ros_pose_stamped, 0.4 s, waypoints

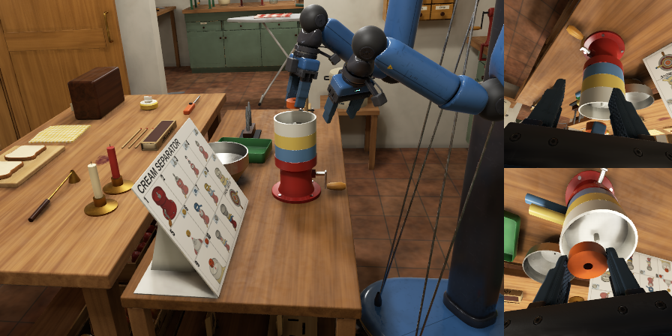R 447 -216 282, 26 -1 -97, 1 100 -1, 49. L 403 -54 280, 0 -50 -87, 100 -1 1, 60. Base. Camera 1014 912 664, -32 -85 -42, -93 38 -6
right_pose: {position: {x: 0.4475, y: -0.2156, z: 0.2824}, orientation: {x: 0.003, y: 0.991, z: -0.003, w: 0.132}}
right_gripper: {position: 0.0488}
left_pose: {position: {x: 0.4028, y: -0.0543, z: 0.2798}, orientation: {x: 0.686, y: 0.681, z: -0.181, w: 0.184}}
left_gripper: {position: 0.0598}
base: {forward: 0.0000, left: 0.0000, turn_left: 0.000}

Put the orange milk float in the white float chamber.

right_pose: {position: {x: 0.4539, y: -0.2011, z: 0.2814}, orientation: {x: -0.001, y: 0.991, z: 0.000, w: 0.136}}
right_gripper: {position: 0.0393}
left_pose: {position: {x: 0.4028, y: -0.0545, z: 0.2798}, orientation: {x: 0.686, y: 0.681, z: -0.181, w: 0.184}}
base: {forward: -0.0001, left: -0.0001, turn_left: 0.000}
